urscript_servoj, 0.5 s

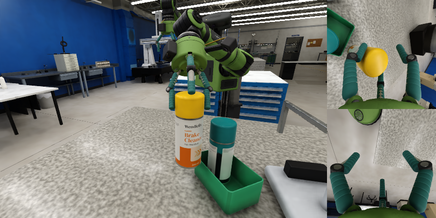R joints 149 -7 -121 57 -24 100 -128, 411 51 357, 0 0 -100, 0 100 0, 102. L joints 98 49 -65 44 34 -87 -41, 605 631 254, 31 63 -71, 31 64 71, 75. Torso joints 705. Camera 765 907 350, -32 -89 -34, -94 35 -3
servoj([2.6010, -0.1135, -2.1056, 0.9865, -0.4117, 1.7521, -2.2346]) # right
rq_move(0) # right
servoj([1.7144, 0.8537, -1.1323, 0.7723, 0.6019, -1.5148, -0.7238]) # left
rq_move(67) # left
set_torso([0.705])

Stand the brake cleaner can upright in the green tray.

servoj([2.6016, -0.1096, -2.1058, 0.9898, -0.4119, 1.7517, -2.2355]) # right
servoj([1.7257, 1.0424, -1.1885, 0.8775, 0.5924, -1.5944, -0.6201]) # left
rq_move(128) # left
